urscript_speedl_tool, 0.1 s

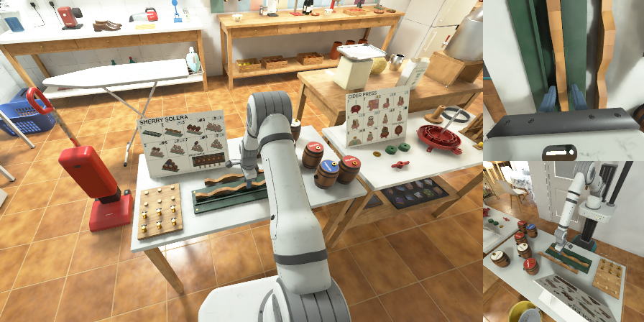R 29 806 648, -1 100 0, -26 0 96, 30. Base. Head -11 45. Camera 853, 0 71 70, 100 0 0

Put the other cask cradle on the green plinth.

speedl(in_tool([-0.057, 0.081, -0.120, 0.00, 0.00, 0.00]), a=5)
rq_move(175)
set_base([0.000, 0.000, 0.00])
set_head([0.00, 0.00])
